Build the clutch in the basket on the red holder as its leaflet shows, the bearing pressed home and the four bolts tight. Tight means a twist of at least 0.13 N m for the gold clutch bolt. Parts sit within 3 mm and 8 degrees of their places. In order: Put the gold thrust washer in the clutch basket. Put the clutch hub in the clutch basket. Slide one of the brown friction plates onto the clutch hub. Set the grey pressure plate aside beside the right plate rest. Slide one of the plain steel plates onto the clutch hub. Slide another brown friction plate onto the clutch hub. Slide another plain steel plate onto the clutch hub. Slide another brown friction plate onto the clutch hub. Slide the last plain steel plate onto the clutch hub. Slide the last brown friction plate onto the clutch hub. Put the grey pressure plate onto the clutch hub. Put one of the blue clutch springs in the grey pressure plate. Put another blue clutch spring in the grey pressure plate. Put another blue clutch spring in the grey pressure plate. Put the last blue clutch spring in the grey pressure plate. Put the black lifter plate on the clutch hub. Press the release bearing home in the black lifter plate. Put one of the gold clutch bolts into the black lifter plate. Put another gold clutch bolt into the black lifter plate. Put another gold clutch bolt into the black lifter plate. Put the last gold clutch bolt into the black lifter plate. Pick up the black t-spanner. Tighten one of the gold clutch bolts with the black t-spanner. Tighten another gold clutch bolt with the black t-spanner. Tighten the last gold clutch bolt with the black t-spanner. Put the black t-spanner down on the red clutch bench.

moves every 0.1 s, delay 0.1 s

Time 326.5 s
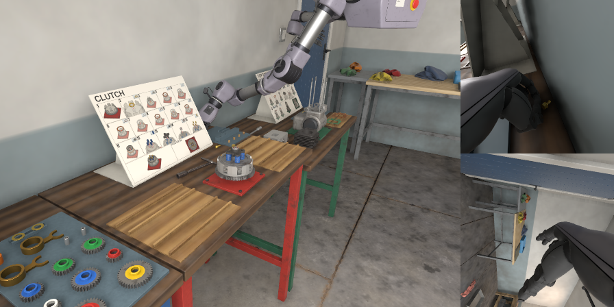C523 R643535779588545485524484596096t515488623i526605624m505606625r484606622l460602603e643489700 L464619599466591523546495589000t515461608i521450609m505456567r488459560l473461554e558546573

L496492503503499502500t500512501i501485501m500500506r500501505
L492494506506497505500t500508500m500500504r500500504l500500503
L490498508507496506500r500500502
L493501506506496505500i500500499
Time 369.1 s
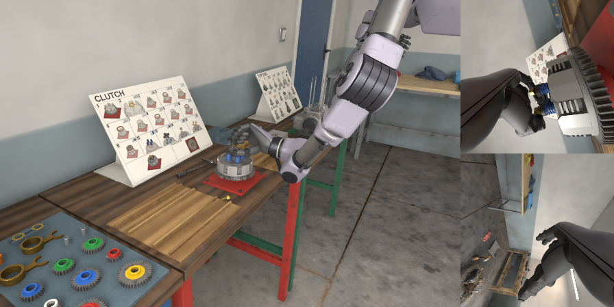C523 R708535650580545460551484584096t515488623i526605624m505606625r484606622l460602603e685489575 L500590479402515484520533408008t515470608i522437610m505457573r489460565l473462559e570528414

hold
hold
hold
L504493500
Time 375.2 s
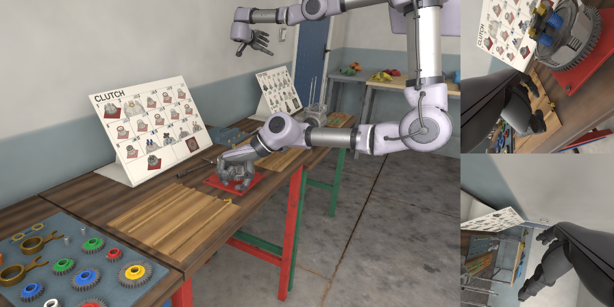C523 R545535645586545525481483597096t515488623i526605624m505606625r484606622l460602603e580489574 L503609446474590466583503445014t515474608i523433610m505457574r489460566l473462559e606551414

L500504500
hold
hold
L499507499500499500500
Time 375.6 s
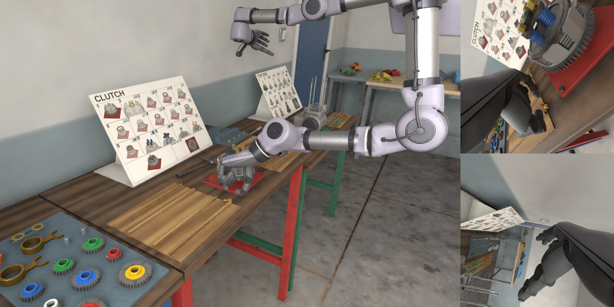C523 R546535645586545525481484597096t515488623i526605624m505606625r484606622l460602603e580489574 L503612447476591467583502445014t515474608i523433610m505457574r489460566l473462559e605551415

L498514499
L499515500500499500500
L499512499
L499508499
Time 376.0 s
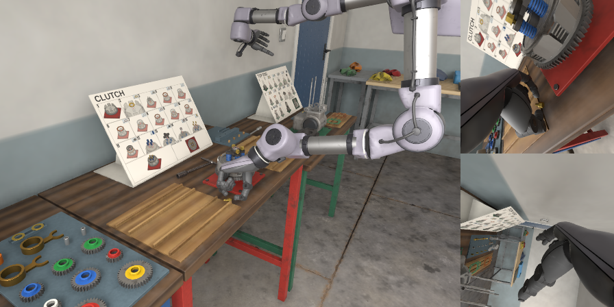C523 R546535645586545525481484597096t515488623i526605624m505606625r484606622l460602603e580489574 L502617447476591467584502446014t515474608i523433610m505457574r489460566l473462559e604552417

L499504499
L500502500
hold
hold
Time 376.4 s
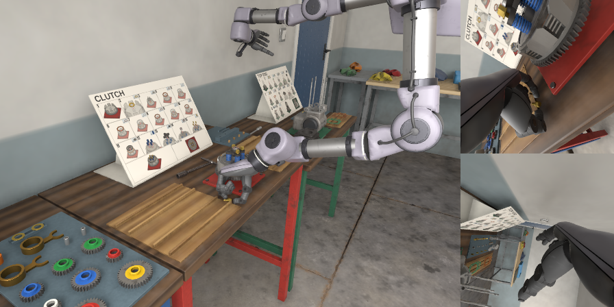C523 R546535645586545525481484597096t515488623i526605624m505606625r484606622l460602603e580489574 L502619446476591467584502446014t515474608i523434610m505457574r489460566l473462559e604552417

Lt500498500i500502500
Lt500494500i499506500
hold
Lt500497500i499506500
Lt500499500i499506499
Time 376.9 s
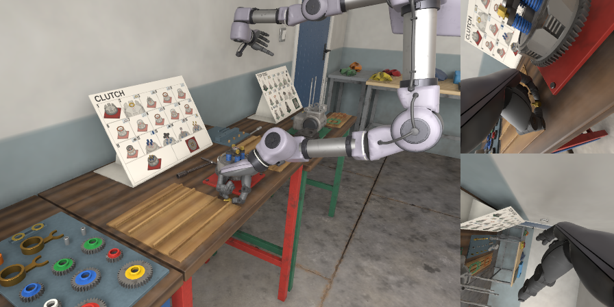C523 R546535645586545525481484597096t515488623i526605624m505606625r484606622l460602603e580489574 L502619446476591467584502446006t515468608i522439610m505457574r489460566l473462559e604552417

Lt500499500i499506499
Lt500498500i499505500
Lt500496500i500505500
Lt500499500i500500499
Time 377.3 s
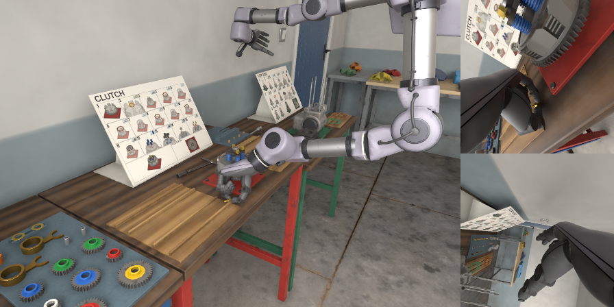C523 R546535645586545525481484597096t515488623i526605624m505606625r484606622l460602603e580489574 L502619446476591467584502446001t515467609i522445610m505457574r489460566l473462559e604552417

Lt501498499i500502498
Lt501496498i500504497m500500497r500500497l500500498
Lt501495497i500506497
Lt500494498i499507497m500500497r500500497l500500497
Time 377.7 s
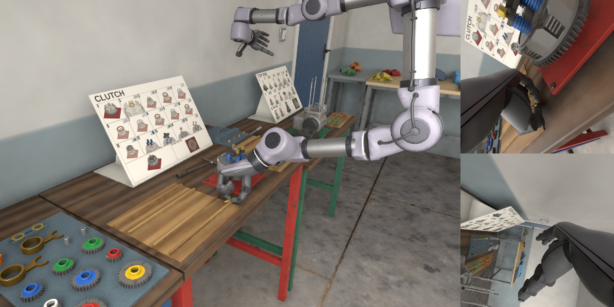C523 R546535645586545525481484597096t515488623i526605624m505606625r484606622l460602603e580489574 L502619446476591467584502446000t516466608i522446609m505457572r489460564l473462558e604552417

Lm500500497r500500497
Lm500500497l500500498
Lt501494497m500500497r500500497l500500498
hold
